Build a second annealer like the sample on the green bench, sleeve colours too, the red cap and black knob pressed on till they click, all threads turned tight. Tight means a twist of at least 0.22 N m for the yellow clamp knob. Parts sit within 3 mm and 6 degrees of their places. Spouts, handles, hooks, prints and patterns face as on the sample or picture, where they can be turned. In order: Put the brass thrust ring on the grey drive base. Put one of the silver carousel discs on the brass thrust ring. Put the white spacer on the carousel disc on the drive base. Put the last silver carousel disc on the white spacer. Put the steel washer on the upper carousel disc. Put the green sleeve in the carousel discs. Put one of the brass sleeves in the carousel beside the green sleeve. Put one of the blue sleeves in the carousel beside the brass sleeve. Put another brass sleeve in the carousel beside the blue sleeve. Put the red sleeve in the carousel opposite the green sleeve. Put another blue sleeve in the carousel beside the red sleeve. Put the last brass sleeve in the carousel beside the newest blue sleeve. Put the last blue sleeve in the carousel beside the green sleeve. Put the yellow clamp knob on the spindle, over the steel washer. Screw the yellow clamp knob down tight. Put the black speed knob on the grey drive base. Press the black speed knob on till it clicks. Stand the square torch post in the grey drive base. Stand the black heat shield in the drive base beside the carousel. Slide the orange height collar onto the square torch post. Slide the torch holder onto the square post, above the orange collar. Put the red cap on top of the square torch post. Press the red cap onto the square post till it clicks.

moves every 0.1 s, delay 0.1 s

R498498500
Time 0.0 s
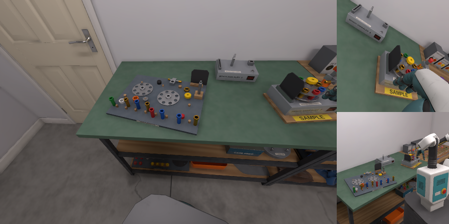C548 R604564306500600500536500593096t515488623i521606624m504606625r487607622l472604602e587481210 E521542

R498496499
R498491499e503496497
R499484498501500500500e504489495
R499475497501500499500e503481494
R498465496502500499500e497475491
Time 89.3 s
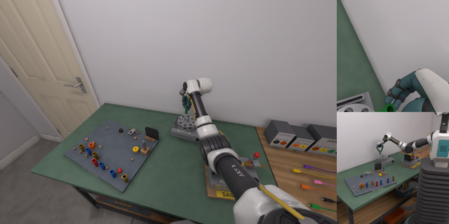C538 R530621418499600500465500594015t515531625i524561625m506561625r490543556l478541551e541596320 E478538

R510510495501501500500
R508511496
R504510497
R500508498
R499506498
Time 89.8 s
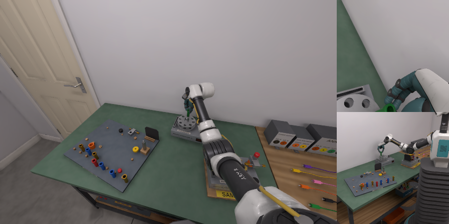C538 R533626417499600501466499594015t515531625i524561625m506561625r490543556l478541551e544600318 E478538

R499504498
hold
hold
hold
R499502499
R499506498
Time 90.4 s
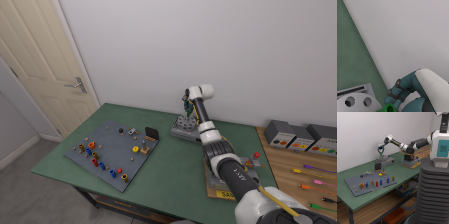C538 R533628417499600501466499594015t515531625i524561625m506561625r490543556l478541551e544600317 E478538

R499510498t502510497
R499511498
R499510499
R500509499
R500507498
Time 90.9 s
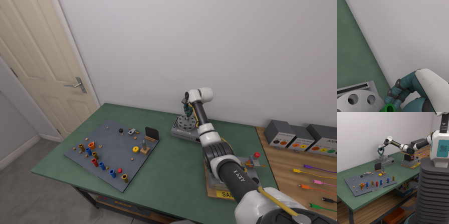C538 R533633417499600501466499594015t516531625i524561625m506560625r490543556l478541551e544602316 E478538

R500505498
hold
hold
Rt500511497i499495498
hold
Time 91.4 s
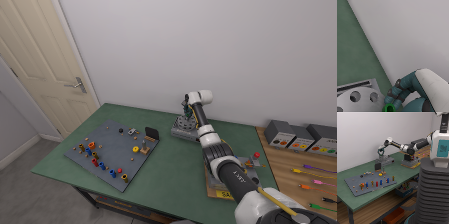C538 R533635417499600501466499594015t516531624i524561625m506560625r490543556l478541551e544602316 E478538

hold
Rt500506499i499497500m500497499
Rt501500500i500500501m500499500
Rt500498500i500502500m500502500
Rt500496500i500504500m500504500
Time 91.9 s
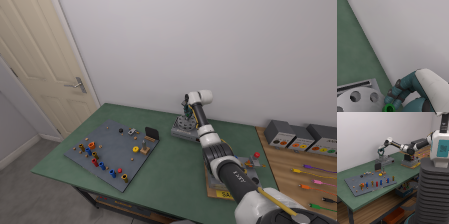C538 R533635417499600501466499594017t516530625i524562626m506561625r490543556l478541551e544602316 E478538

R499493499t500495499i500506499m500507499r500499502l500499501
R498486498t500499500i500502500m500502500r500500503l501498502
R494474495500499500500t500495500i500506500m500506500r500500504l501498505
R487468490500497500500t499497500r500499504
R473475481500493500500r500500503
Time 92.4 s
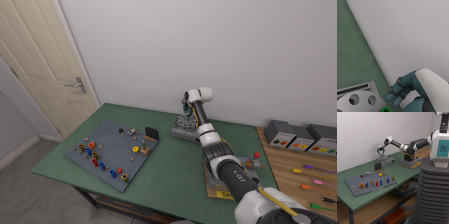C538 R532630416499600501465499594029t516525625i524568625m506568625r490543560l479539555e543602316 E478538

R462491472500490500500r500500502l500500502
R456504464500487500500r500500502l500500502
R459508460500487500500r500500502
R464510456500486500500l500500502
R471511452499486500500r500499501
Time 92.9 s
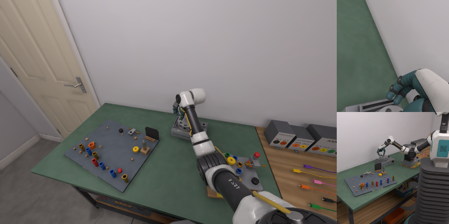C538 R515628402500600501450499586033t515523624i524571625m506571625r490542564l478539558e539609310 E478538

R478511448499486500500r500499501
R485510445499486500500l501500501
R493510443499487500500r500499501
R500509444499487500500
R504508448499489500500r500499501
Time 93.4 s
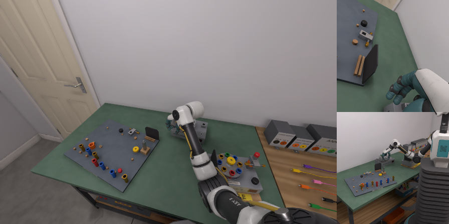C538 R507634378500600501432499573033t515523624i524571625m506571625r490541565l479539560e540622295 E478538

R505507454500490500500
R504505465499493500500
R503503477499495500500
R501500489
hold
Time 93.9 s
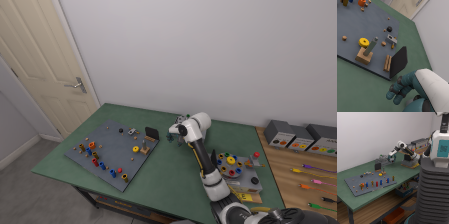C538 R509637361500600500423500564033t515523624i524571625m506571625r490540566l479539560e548629283 E478538

hold
hold
hold
hold
R500499499
hold
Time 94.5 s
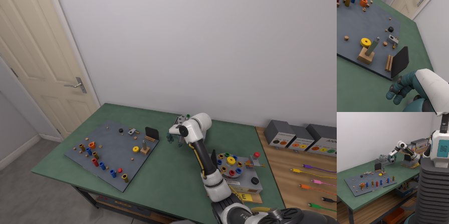C538 R509637361500600500423500564033t515523624i524571625m506571625r490540566l479539560e549629282 E478538

hold
hold
B500500501
B497501508
B493503521
B487506536
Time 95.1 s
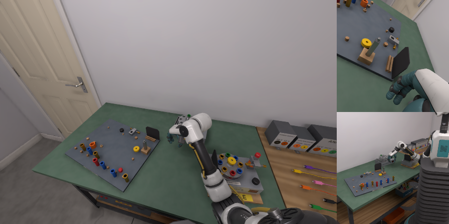C538 R509637360500600499423500564033t515523624i524571625m506571625r490540566l479539560e550629282 E478538

B482508550
R498498497 B478509562
B475510571
B473511575
B472511577
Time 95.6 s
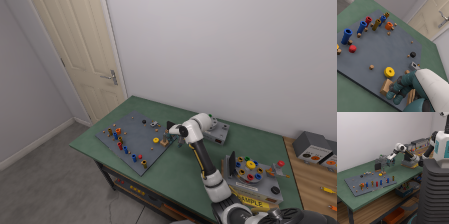C538 R509637360500600500423500564033t515523624i524571625m506571625r490540566l479539560e551629282 E478538

B474510575
B476510569
B479509560
B483507548
B488505535
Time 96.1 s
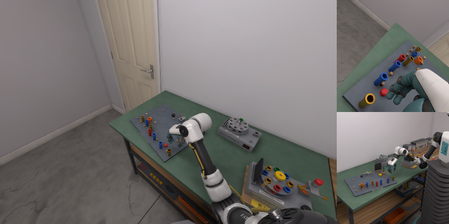C538 R510637361500600500423500564033t515523624i524571625m506571625r490540566l479539560e551629283 E478538

B493503520
hold
hold
hold
hold
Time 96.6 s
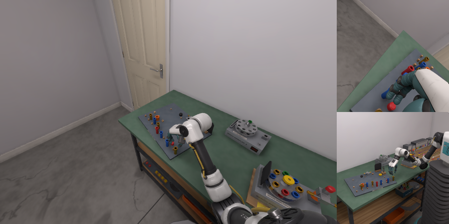C538 R510637361500600500423500564033t515523624i524571625m506571625r490540566l479539560e550629282 E478538

hold
hold
hold
hold
hold
R500504499
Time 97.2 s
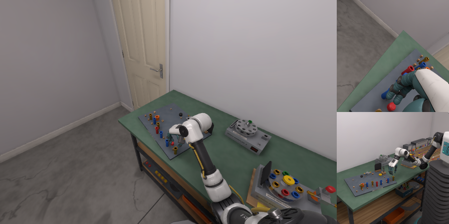C538 R509637361500600500423500564033t515523624i524571625m506571625r490540566l479539560e549629282 E478538

R501510499
R501518498
R500521499
R499520498
R499515499
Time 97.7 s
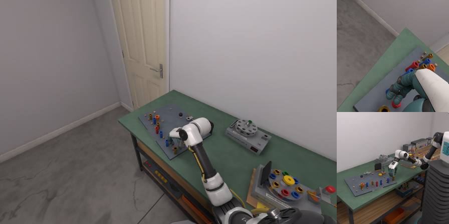C538 R510644361500600499423500564033t515523624i524571625m506571625r490540566l479539560e550630279 E478538

R499509499
hold
hold
hold
Rt500505500i500494500m500495500
hold
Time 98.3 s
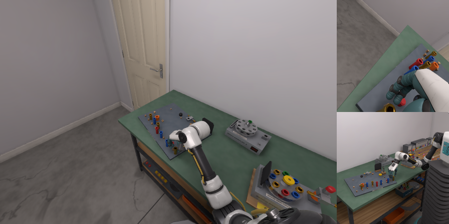C538 R510648361500600500423500564033t515523624i524571626m506571625r490540566l479539560e550631277 E478538

Ri500494500m500495500
Rt500504500i500494500m500495500
Rt500504500i500494500m500495500
Rt500504500i500494500m500495500
Rt500499500i500498500m500495500
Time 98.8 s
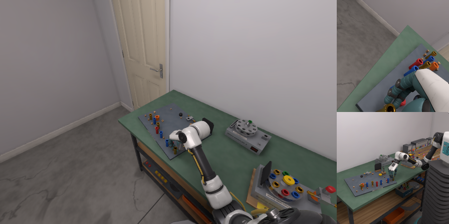C538 R510648361500600500423500564018t515529624i524561626m506562625r490540566l479539560e550631277 E478538

Rt500503499i499497499m500499499
Rt501509497i499496498m500498498r500500499l500500498
Rt501516496i499494498m500496498r500500497
Rt502516496i499493498m500495498l501500497
Rt502514496m500494498r500500497
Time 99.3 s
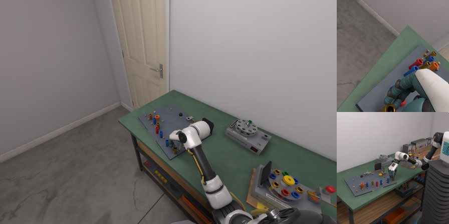C538 R510648361500600500423500564015t515531624i524560626m506561625r490540564l479539558e550631277 E478538

R499496499i498491497r500500497l501501497
R499491499
R501484500r500500497l500500498
R507475503500503500500l500500498
R517469506500507500500r500501497l500500498
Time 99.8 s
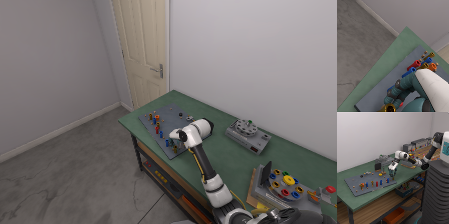C538 R510644361500600500423500564014t515531624i524560626m506561625r490540560l479540554e550630278 E478538

R531473512500513500500
R543482517500518500500r500501498l500501498
R550489520500520500500
R551491520500521500500
R551491520500521499500r499501499l500501499
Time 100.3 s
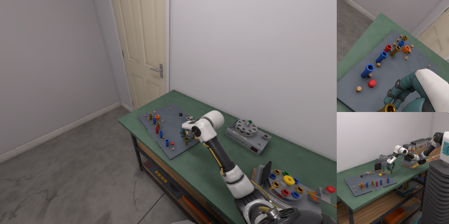C538 R525635367499600500438500579014t515531624i524560626m506561625r490541557l478541552e568623283 E478538

R550490520500521500500
R550490521500521500500
R550490521500521500500r500502499
R551491521500521499500
R551490520500521499500
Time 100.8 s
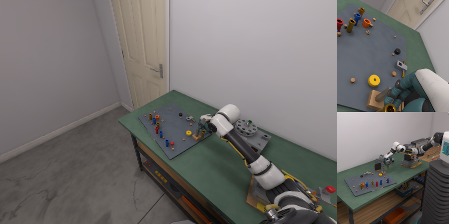C538 R552631378499600499472501596014t515531624i524560626m506561625r490543556l478542551e589608285 E478538

R550490520501520499500
R550490520501521500500
R550491520500521500500
R551490521500521500500
R550490521500520499500
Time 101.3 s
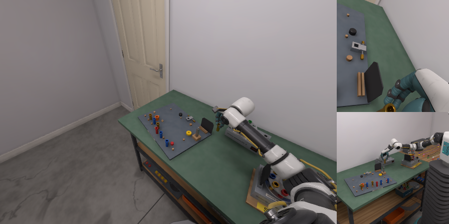C538 R576628387499600499505501600014t515531624i524560626m506561625r490543555l478542551e598597287 E478538

R550490521500521499500
R549491520500521499500
R550491520500521499500
R550490520501520499500
R550490520501520499500
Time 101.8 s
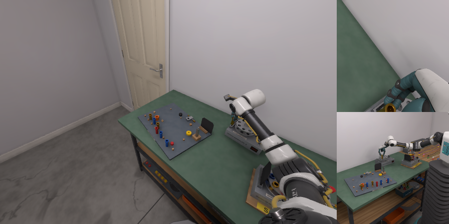C538 R600624397499600499538501592014t515531624i524560626m506561625r490543555l478542551e594595294 E478538

R547491519500520499500
R542492517500518499500
R530493512500513499500
R519495507500508499500
R508497502500504499500
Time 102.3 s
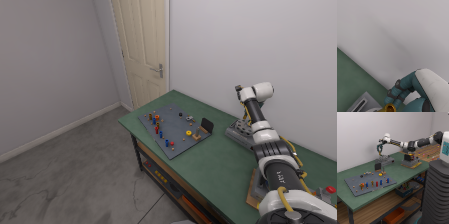C538 R620621405499600500562501578014t515531624i524560626m506561625r490543555l478542551e583590309 E478538

hold
R499497498
hold
hold
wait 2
R498497497
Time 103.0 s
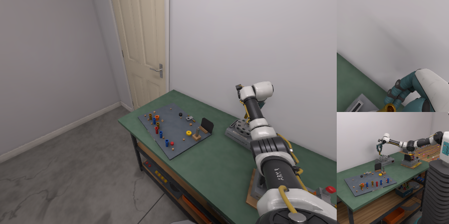C538 R622621406499600500564501577014t515531624i524560626m506561625r490543555l478542551e580588311 E478538

hold
hold
hold
R499504497502500500500
R499509496504500500500
R499513495
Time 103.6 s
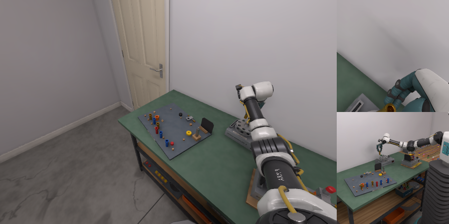C538 R621621406499600500564500577014t515531624i524560626m506561625r490543555l478542551e581589311 E478538

R499512497
R499510498
R498508498
R499503498
hold
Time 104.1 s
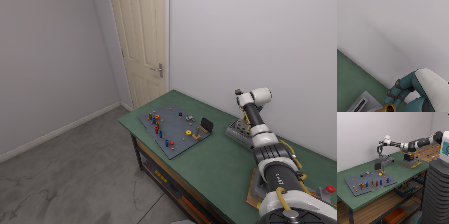C538 R621627405499600503564498577014t515531624i524560626m506561625r490543555l478542551e583592308 E478538

hold
hold
R499502498
R499506498
R499510498
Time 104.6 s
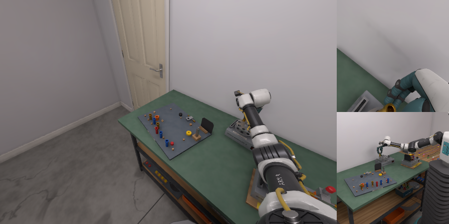C538 R621629405499600503564498577014t515531624i524560626m506561625r490543555l478542551e582593308 E478538

R499510498
R499510498
R499509498
R499507498
R499505498
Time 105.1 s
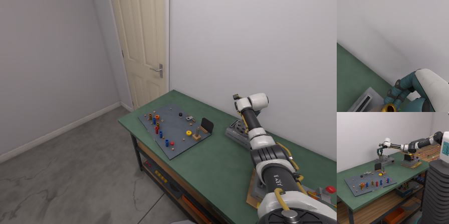C538 R621634405499600503564498577014t515531624i524560626m506561625r490543555l478542551e581594307 E478538

R500502498
hold
hold
hold
R499498498
